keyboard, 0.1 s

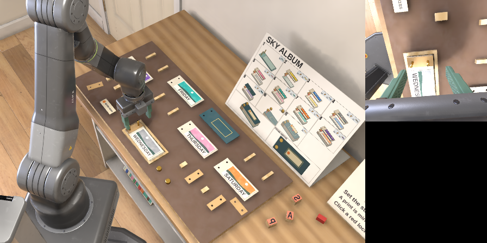R -149 1132 858, 0 100 0, 81 0 58, 72. Base. Camera 1208, 0 80 60, 100 0 0

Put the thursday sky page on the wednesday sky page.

> d20 r4 s2
